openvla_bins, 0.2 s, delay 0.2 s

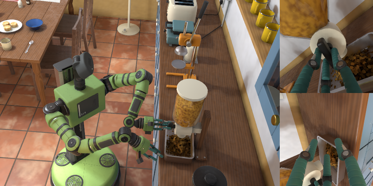R 97 333 1623, 76 54 38, -62 77 14, 41. L 167 186 1750, 100 8 0, -6 83 -55, 23. Camera 1501, 6 -73 -69

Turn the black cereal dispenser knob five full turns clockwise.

128 128 128 128 128 128 101 128 128 127 207 134 128 0
